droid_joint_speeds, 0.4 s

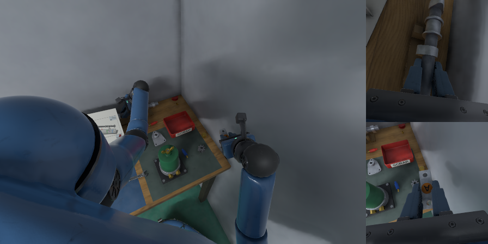R joints -38 13 137 -1 -104 168, 458 71 270, 58 42 -69, 70 -70 16, 21. L joints 36 37 60 -37 -96 -69, 457 656 59, -37 47 -80, 53 81 23, 22. Torso joints 698. Base. Camera 99 44 768, 53 32 -78, 51 -86 0

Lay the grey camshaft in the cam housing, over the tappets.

[-0.01, 0.01, -0.02, -0.01, 0.01, 0.00, 1.00, -0.02, 0.04, 0.20, -0.03, -0.20, -0.14, 1.00, 0.000, 0.000, 0.000, 0.000]
